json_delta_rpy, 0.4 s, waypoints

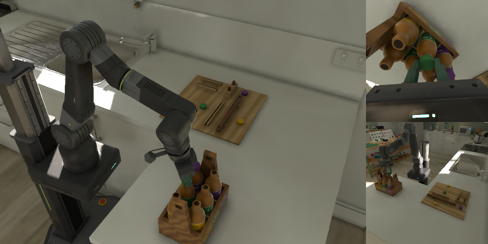R 568 -82 1086, 13 12 -98, -65 76 0, 32. Camera 827 -724 1924, -29 70 -65, 92 39 0

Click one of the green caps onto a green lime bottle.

{"arm": {"position": {"x": 0.6, "y": 0.1, "z": -3.7}, "rotation": {"roll": -0.3, "pitch": 0.1, "yaw": 0.4}, "grip": 0.40}}
